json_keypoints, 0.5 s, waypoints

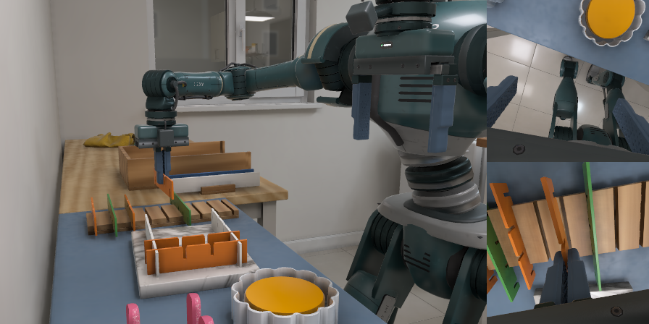R 413 -381 101, 1 0 -100, -100 7 -1, 3. L 299 182 253, 0 0 -100, 0 -100 0, 110. Base. Camera 721 576 324, -46 -87 -19, -88 47 0
{"right": {"points": [412.5, -381.4, 220.7, 424.5, -381.8, 100.8, 401.8, -380.1, 100.7]}, "left": {"points": [298.5, 182.4, 373.4, 298.5, 117.4, 253.4, 298.5, 247.4, 253.4]}, "base": [0.0, 0.0, 0.000]}

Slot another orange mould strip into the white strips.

{"right": {"points": [426.7, -288.6, 234.2, 435.1, -283.4, 114.2, 417.4, -292.6, 114.2]}, "left": {"points": [298.9, 182.6, 373.3, 298.8, 117.6, 253.3, 298.9, 247.6, 253.3]}, "base": [-0.2, -0.1, 0.000]}
